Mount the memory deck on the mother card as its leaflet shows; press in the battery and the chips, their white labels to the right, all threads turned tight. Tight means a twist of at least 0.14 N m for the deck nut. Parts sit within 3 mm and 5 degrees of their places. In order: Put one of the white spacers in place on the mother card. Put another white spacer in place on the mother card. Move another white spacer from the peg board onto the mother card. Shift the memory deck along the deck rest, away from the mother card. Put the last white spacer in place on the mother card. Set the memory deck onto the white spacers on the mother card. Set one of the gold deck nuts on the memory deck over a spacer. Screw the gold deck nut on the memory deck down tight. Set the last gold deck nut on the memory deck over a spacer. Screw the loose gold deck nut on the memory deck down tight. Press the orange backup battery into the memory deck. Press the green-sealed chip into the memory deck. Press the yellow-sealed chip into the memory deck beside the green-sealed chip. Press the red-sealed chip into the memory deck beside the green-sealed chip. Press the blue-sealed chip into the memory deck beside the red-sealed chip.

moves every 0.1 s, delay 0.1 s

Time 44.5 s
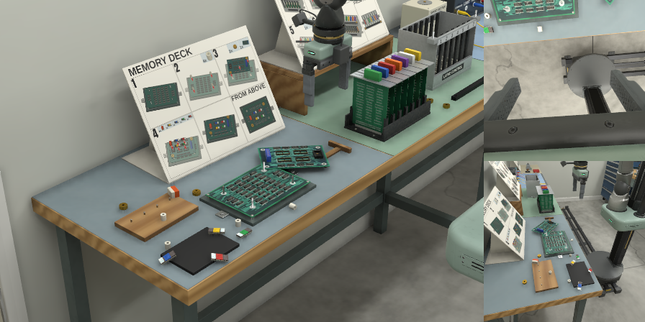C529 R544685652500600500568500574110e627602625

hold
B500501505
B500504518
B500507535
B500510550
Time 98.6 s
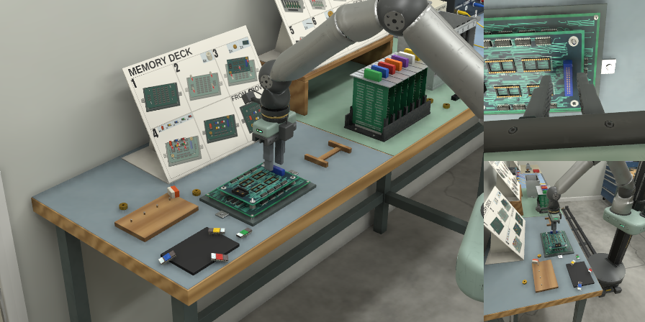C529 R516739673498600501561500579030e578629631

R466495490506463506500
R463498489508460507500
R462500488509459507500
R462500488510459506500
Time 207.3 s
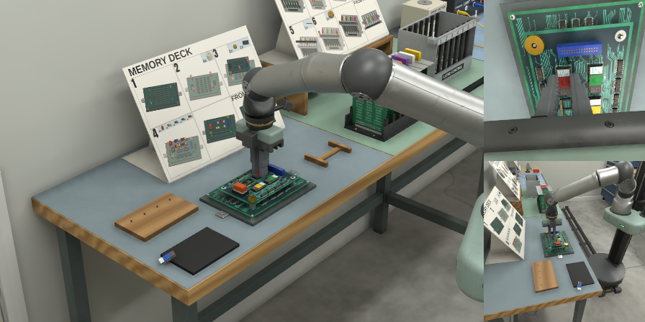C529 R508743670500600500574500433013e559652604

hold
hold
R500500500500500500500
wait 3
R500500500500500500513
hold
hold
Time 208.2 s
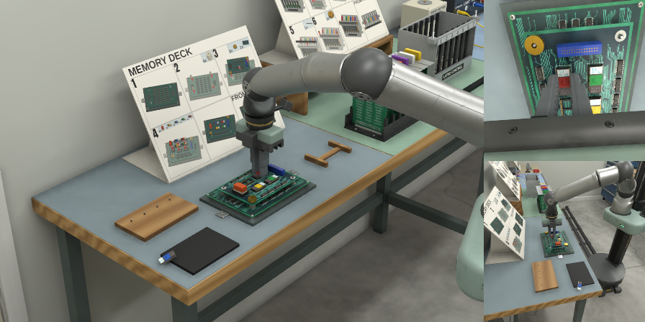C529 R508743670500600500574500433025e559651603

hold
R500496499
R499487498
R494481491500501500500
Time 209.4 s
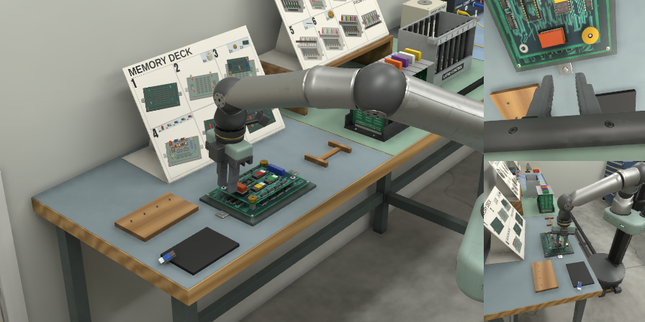C529 R487736637493600504563508423026e562652584

R469500448501506504500e499518479
R469500448501506504500e498518483
R469499448500507504500e497521486
R470502450500507504500
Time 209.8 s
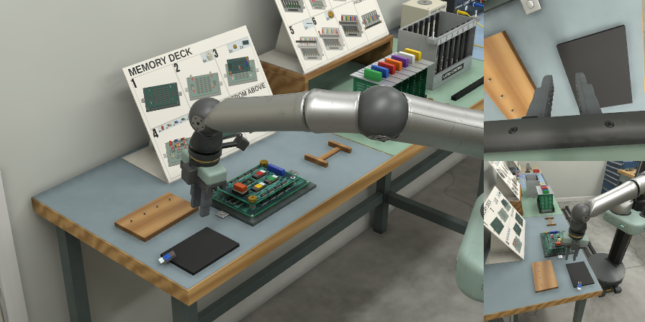C529 R473735614488599507555512418026e562659575

R473509455500505503500
R479513464500504503500
R488517480
R495515492500501501500
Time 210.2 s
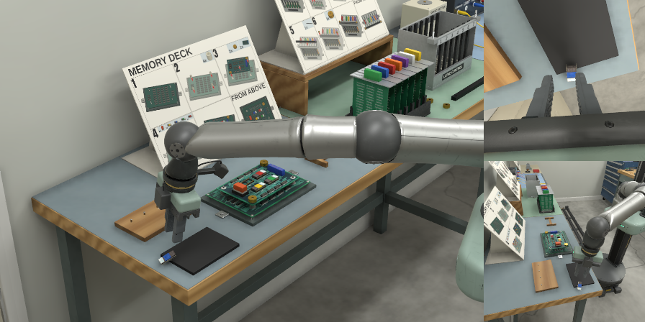C529 R461739595484598509547515413026e559670573

R498508499
hold
hold
hold
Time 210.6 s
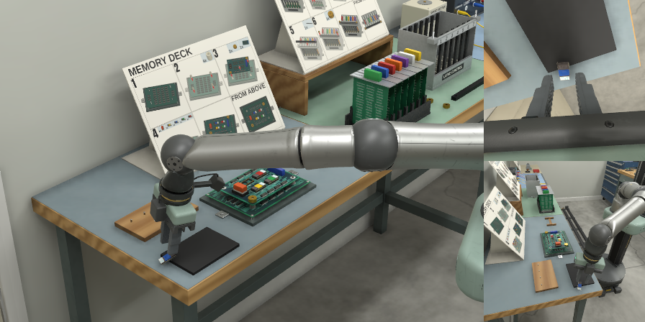C529 R460742593483598509546516413026e558673573

R501506501
R501512503500500501500
R500514503
R499512502
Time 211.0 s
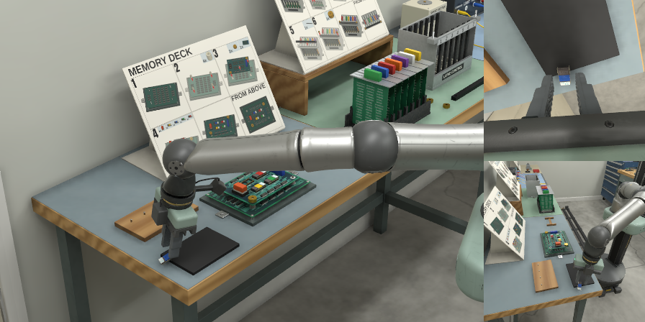C529 R460746594483598509546516413026e558674572

hold
hold
R500500500
hold
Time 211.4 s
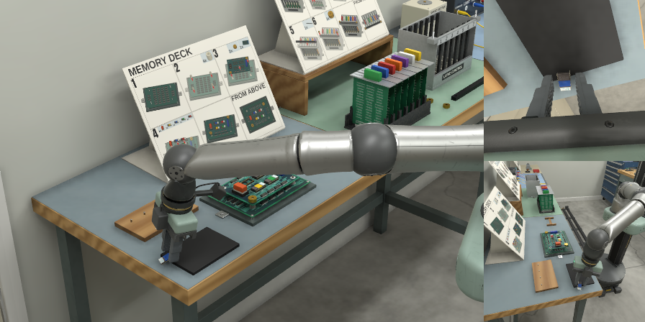C529 R460748594482598509546516413026e558675572

hold
hold
R500499500500499500474
hold
R500500500
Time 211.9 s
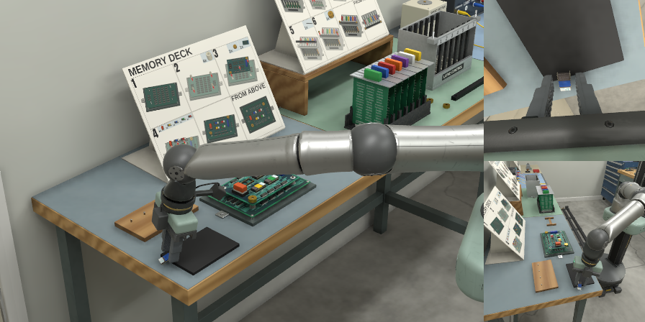C529 R460748594482598509547516413026e558675572

hold
hold
hold
R502496501498498500500
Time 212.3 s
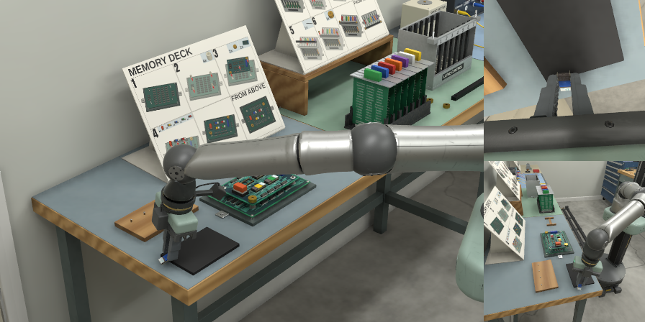C529 R460748594482598509547516413015e558675572

R506489503496495500500
R515486509491487501500e507470503
R525490517484476503500e508456516
R532495522479470506500e506453531
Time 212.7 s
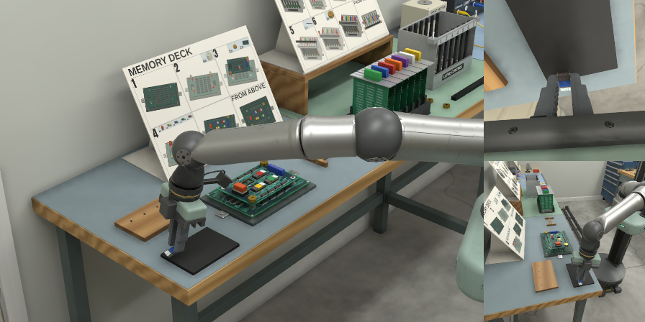C529 R465744597481598496560508420014e559668573

R533499524478469509500
R528504519482475510500
R518509513488483507500
R510509506494491504500
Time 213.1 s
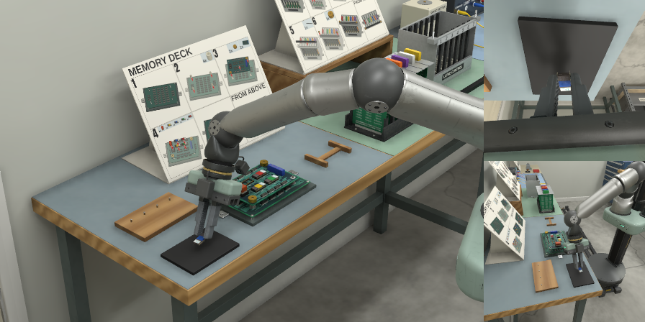C529 R478745606476589460586500449014e561651589

R504506503
hold
R499500500500499500500
hold
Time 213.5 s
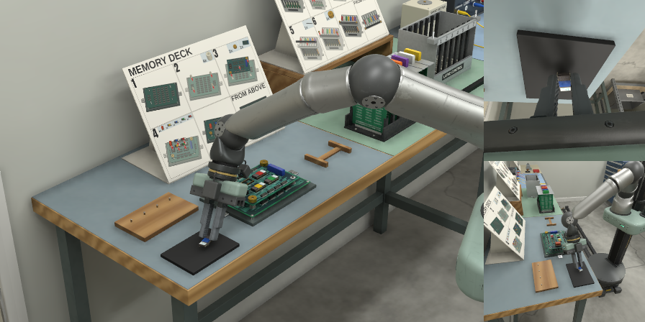C529 R479747607477587456588500453014e561651593

R500500501
R500502500
R500504500
R500505500
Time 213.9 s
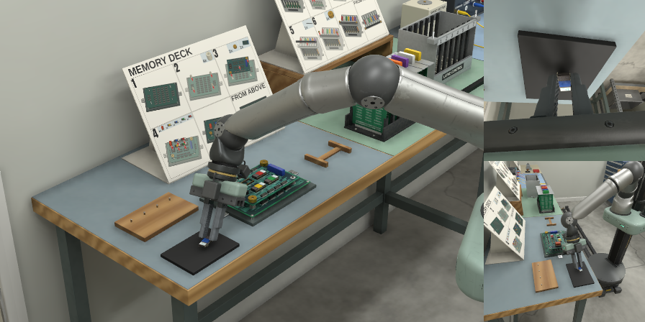C529 R479747607477586455589500454014e560651593

R500505501
R500504501
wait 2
R500500500
hold
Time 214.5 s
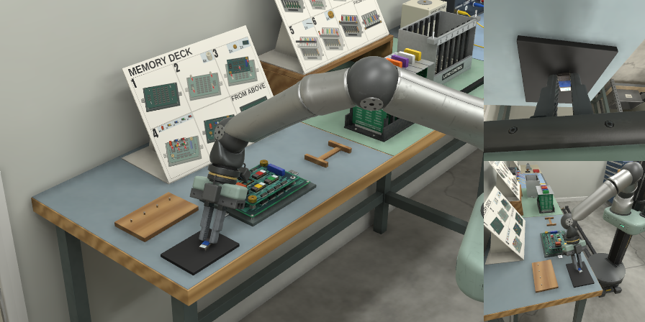C529 R479749607477586455589500454014e560652594

hold
hold
R500500500500500500511
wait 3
R500498500
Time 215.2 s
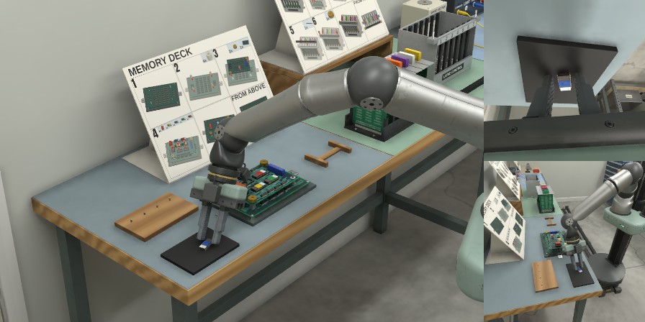C529 R479749607477586456589500454025e560652594

R500493500502500499500
R499489499506500497500
R499490497514500493500
R499493497522500489500
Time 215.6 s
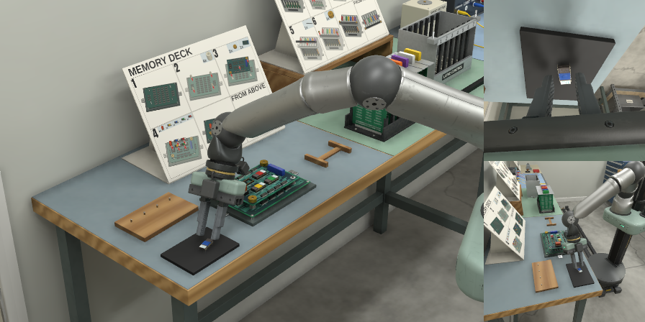C529 R479745607480590461589500454025e561651592

R498495497524500488500
R498498497522500489500
R499502498517499492500
R500504499511499495500
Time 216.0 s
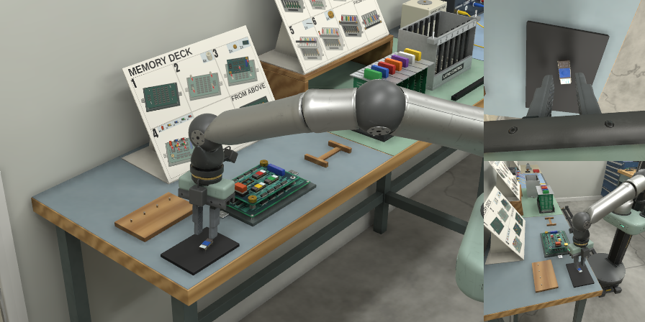C529 R478744605497600493589500454025e561657579

R500503500505500498500
hold
R500500500
hold
R500502500
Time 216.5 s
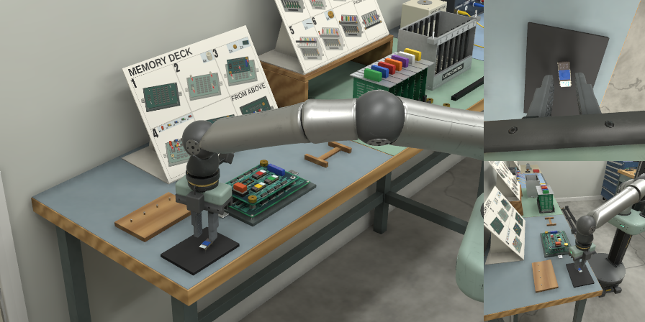C529 R478745605500600500589500455025e560661576

R500506500500501499500e498507498
R501509500
R500510500
R500509500
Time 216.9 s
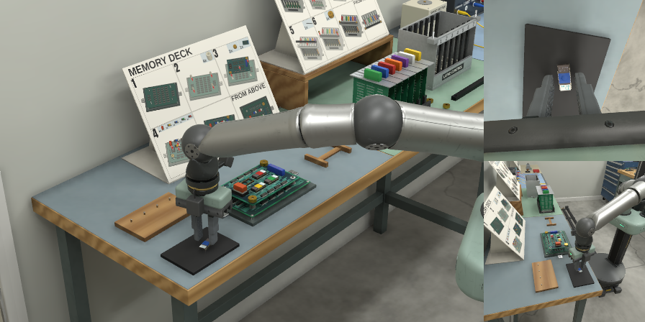C529 R478747605501600500589499454025e560663576

R500505500
hold
hold
hold
R500500500500500500475
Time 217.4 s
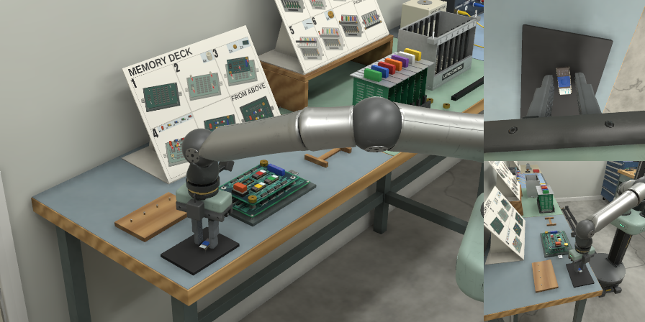C529 R478749605501600500589499454025e559664576

hold
hold
hold
R500497500
R500488500500499500500
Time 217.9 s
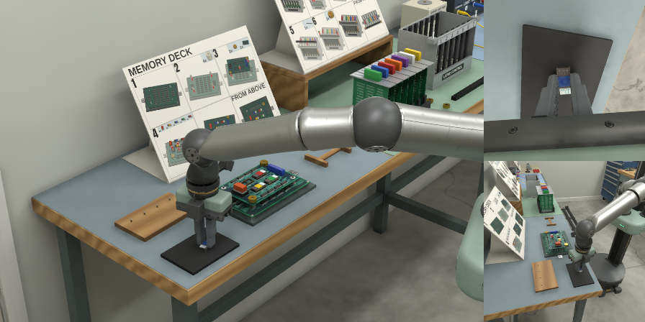C529 R478749605501600500589500454013e559664576

R501478503500495500500
R504469511500485500500
R506467519500475500500
R509476524500465499500
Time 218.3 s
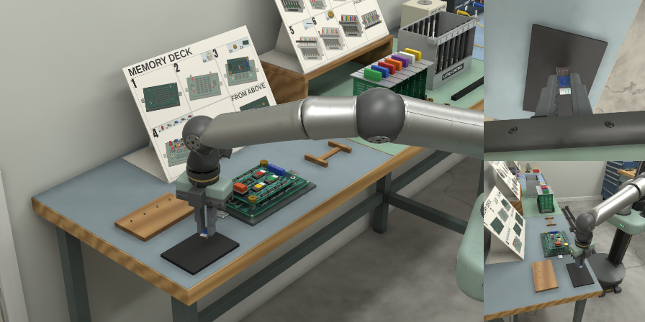C529 R479740607500600500593500464013e561658577

R510489528500459499500e503484515
R510497529499458500500e502487516
R510499529499457500500
R511500529500457500500
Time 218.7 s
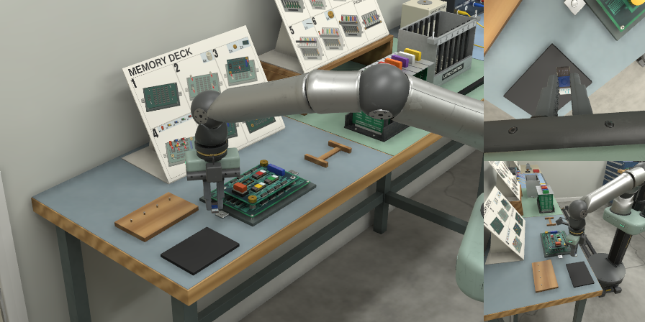C529 R483734619500600500598500521013e563650584

R511500529500457500500
R510500529500457500500
R510500530500457500500e502490521
R510500529500456500500e503491521
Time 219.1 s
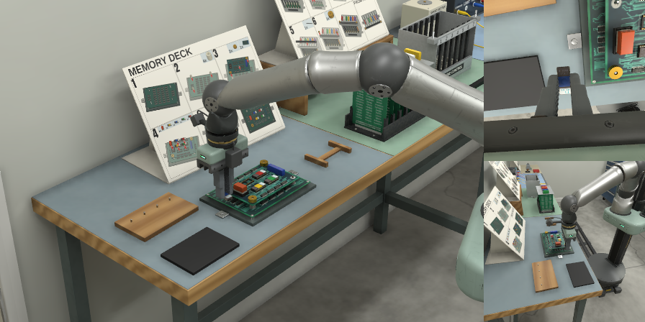C529 R488734632500600500565500576013e564644594

R511500528500456500500e504490523
R511500529500457500500e504491524
R510500529500457500500e504492525
R510501529500457500500e504493526
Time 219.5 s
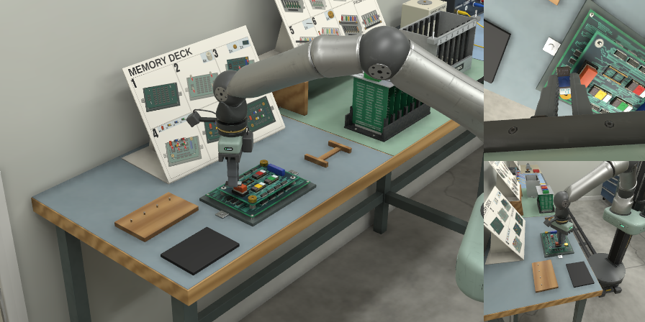C529 R493734645500600500504500600013e566640604

R510502529500458500500e505494525
R510506527500460500500e503497524
R508511523500466500500e502500521
R505516515500477500500e499503515
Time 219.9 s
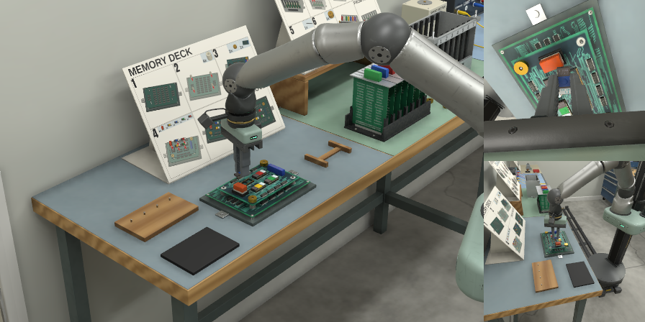C529 R498735657501600500443500582013e568638615

R503516507500488500500e497505508
R501510502500495500500e498503503
Re500501500
hold
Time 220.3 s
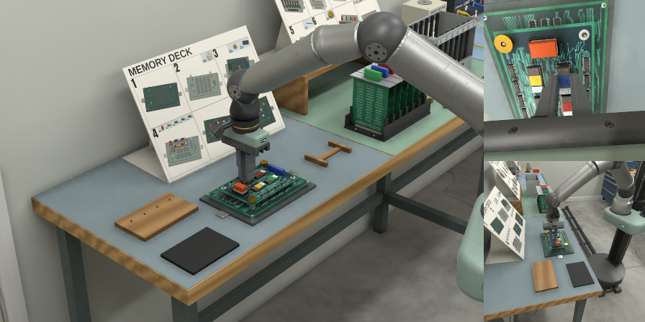C529 R500741661501600500426501567013e567639620

hold
R500501500
R499503500
R499504500
R500504500
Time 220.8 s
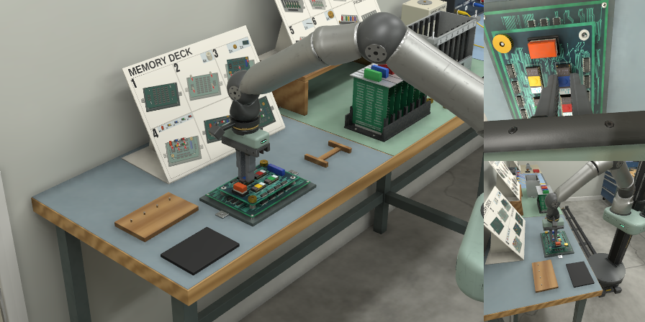C529 R500742661501600500426501567013e567640620

R500504500
R500505500
R500506500500500500500
hold
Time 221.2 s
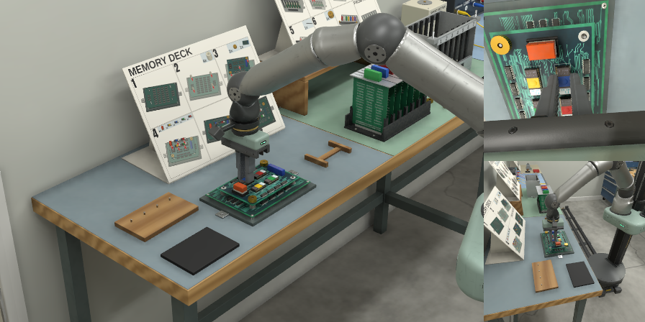C529 R499742661500600499426501567013e567640620

hold
R501503499
R502501498
hold
hold
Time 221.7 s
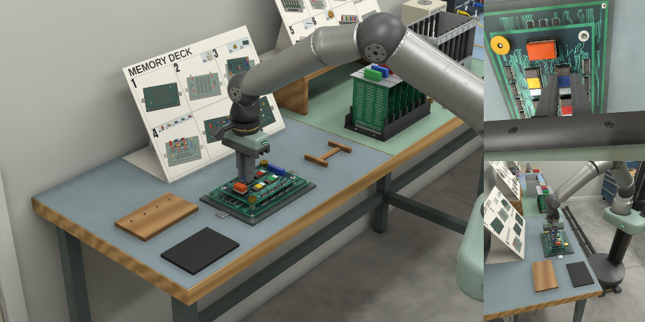C529 R500742661500600500426500567013e567639620

R499501500
R498500502
R498500502
hold
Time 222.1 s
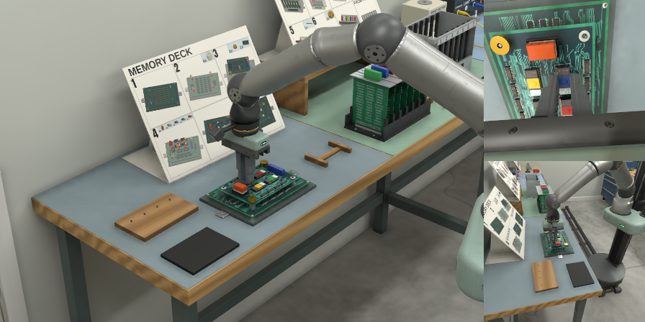C529 R500743661501600500426501567013e567640620

R499502500
R500503500
hold
hold
